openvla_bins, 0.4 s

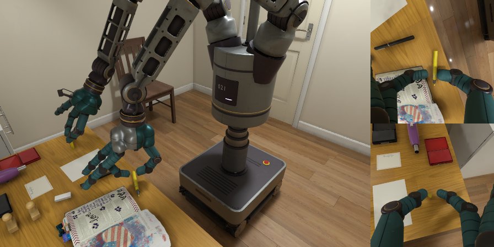R -534 48 1061, -52 84 17, -53 -48 70, 26, tips 0 -29 232, 37 164 206, 0 25 234, -37 164 206. L -199 196 880, -11 87 48, 93 -8 35, 22, tips 0 27 208, 37 -164 207, 0 -23 211, -37 -164 207. Camera 1413, -2 -85 -52

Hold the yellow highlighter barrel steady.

130 148 137 128 126 128 33 128 128 128 128 128 128 128 128 128 128 128 128 129 140 141 128 131 127 28 128 128 128 128 128 128 128 128 128 128 128 128
